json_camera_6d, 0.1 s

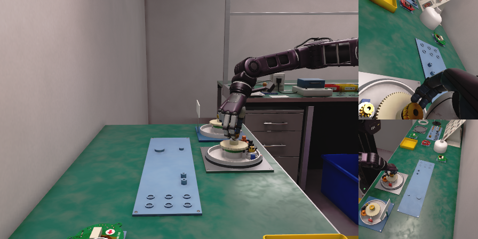R 161 41 861, 1 97 25, -60 21 -77, 28, tips 12 20 104, 20 60 105, 5 60 105, -8 34 50, -18 34 45. Base. Camera 332, -1 -97 -24
{"arm": {"position": [0.161, 0.041, 0.861], "rotation": [0.798, 0.143, -0.585, -0.602, 0.209, -0.770], "gripper": 0.028, "thumb": [0.012, 0.020, 0.104], "index": [0.020, 0.060, 0.105], "middle": [0.005, 0.060, 0.105], "ring": [-0.008, 0.034, 0.050], "little": [-0.018, 0.034, 0.045]}, "base": [0.000, 0.000, 0.000]}

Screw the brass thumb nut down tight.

{"arm": {"position": [0.161, 0.041, 0.860], "rotation": [0.984, 0.034, -0.176, -0.180, 0.244, -0.953], "gripper": 0.020, "thumb": [0.013, 0.023, 0.105], "index": [0.020, 0.057, 0.106], "middle": [0.006, 0.056, 0.106], "ring": [-0.008, 0.034, 0.056], "little": [-0.018, 0.033, 0.050]}, "base": [0.000, 0.000, 0.000]}
